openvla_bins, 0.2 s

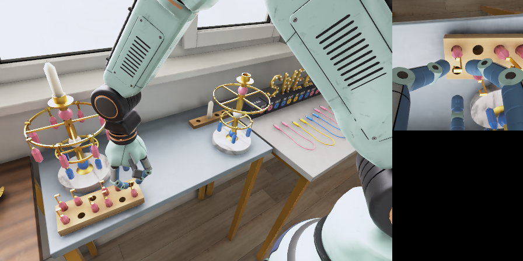R -176 131 600, -7 78 62, -100 -7 -3, 42, tips 0 -19 147, 17 10 147, -42 24 149. Base. Camera 574, 7 -78 -62

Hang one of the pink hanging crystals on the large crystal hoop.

128 129 129 128 128 128 79 128 128 128 128 128 128 126 129 128 128 128 128
